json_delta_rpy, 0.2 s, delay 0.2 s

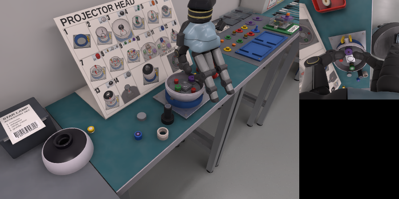R 547 -414 72, 0 -1 -100, -93 36 0, 21, tips 0 -24 158, 30 121 160, 0 21 160, -30 124 157. Camera 313 72 439, 49 -57 -66, -78 -62 -4

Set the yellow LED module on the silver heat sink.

{"arm": {"position": {"x": 9.3, "y": 39.4, "z": 5.7}, "rotation": {"roll": 0.0, "pitch": -0.1, "yaw": 2.2}, "grip": 0.13, "thumb": {"thumb_x": 0.0, "thumb_y": -1.2, "thumb_z": 1.8}, "index": {"index_x": 0.0, "index_y": 2.3, "index_z": -1.4}, "middle": {"middle_x": 0.0, "middle_y": 2.5, "middle_z": 1.4}, "ring": {"ring_x": 0.0, "ring_y": 2.3, "ring_z": -2.1}}}
